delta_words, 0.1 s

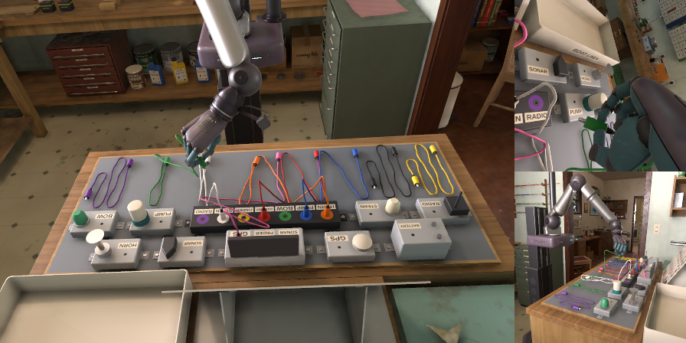R -186 626 716, -32 94 13, -65 -12 -75, 3, tips 16 34 107, 19 58 109, 6 45 63, -10 43 56, -22 42 50. Base. Camera 1708, -4 68 73, 100 6 0

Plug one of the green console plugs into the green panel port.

R right 77 up 6 near 24 tipaway 8 ccw 15 tipleft 9 close 3t500507497i501492495m500500500r500500500l500500500 B500500500
